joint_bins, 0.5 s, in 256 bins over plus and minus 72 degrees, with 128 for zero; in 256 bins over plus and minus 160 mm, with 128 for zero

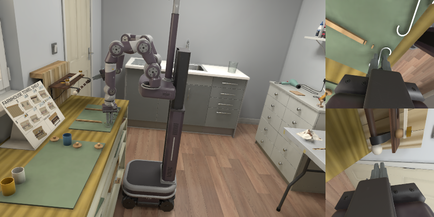R joints 20 30 51 90 -21 -56 -86, 565 -296 186, 91 0 -42, 42 0 91, 5. L joints 7 25 61 94 30 0 -106, 326 222 37, 0 0 -100, -94 -35 0, 13. Torso joints 768. Base. Camera 35 1681 739, -4 -93 -37, -99 1 10

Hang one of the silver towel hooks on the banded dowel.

128 128 128 128 128 128 128 20 128 131 132 122 128 128 129 36 128 128 128 128
